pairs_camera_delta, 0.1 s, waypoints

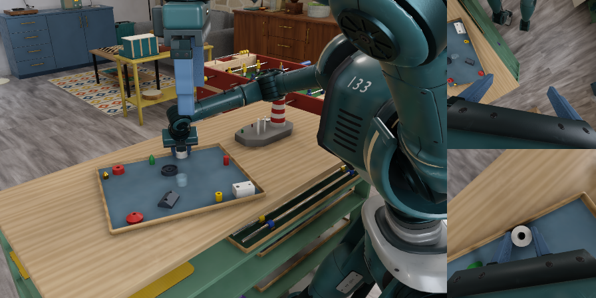R -144 9 1311, -5 49 87, 99 -9 11, 38. L -44 -83 541, 1 89 45, -6 45 -89, 110. Base. Camera 622, -1 -89 -45

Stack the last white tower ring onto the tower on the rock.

R: position x=+0 y=-29 z=-14 rotation rx=-0.3 ry=+0.3 rz=+0.3 grip=-9 | L: position x=+0 y=+0 z=+0 | base forward=+0 left=+0 turn_left=+0.0
